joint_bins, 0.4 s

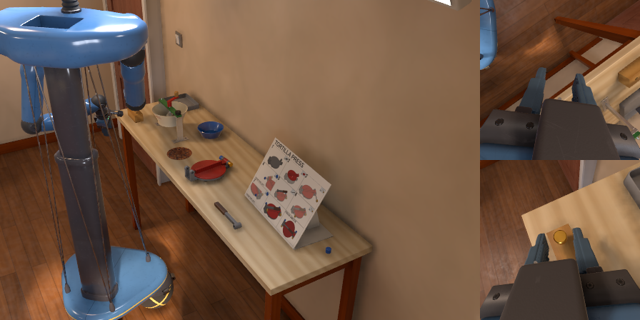R joints -24 27 62 3 -43 -4, 690 65 110, 63 32 -71, 45 -89 0, 39. L joints -47 -19 122 -22 -89 139, 332 64 98, 42 9 -90, 90 4 43, 42. Torso joints 816. Base. Camera -1928 -1064 1375, 84 16 -51, 19 -98 1

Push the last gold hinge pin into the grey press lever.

128 138 103 128 142 128 106 128 128 128 128 128 128 113 128 128 128 128
